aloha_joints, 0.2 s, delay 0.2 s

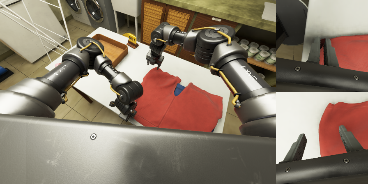R joints 85 -1 -108 53 -66 -4 -11, 657 -63 73, 21 0 -98, -39 -92 -8, 70. L joints 76 0 -115 129 -82 -31 105, 285 69 32, 8 -3 -100, 90 -43 9, 9. Torso joints 779. Base. Head 5 62. Camera 114 5 656, 47 4 -88, 9 -100 0
[1.321, 0.002, -2.000, 2.260, -1.426, -0.547, 1.838, 0.09, 1.475, -0.009, -1.879, 0.926, -1.148, -0.066, -0.187, 0.64, 0.779, 0.000, 0.000, 0.000, 0.086, 1.083]

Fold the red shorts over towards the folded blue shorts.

[1.321, 0.001, -2.000, 2.258, -1.426, -0.546, 1.838, 0.05, 1.404, -0.170, -2.007, 0.520, -1.152, 0.191, -0.424, 0.64, 0.779, 0.000, 0.000, 0.000, 0.084, 1.083]
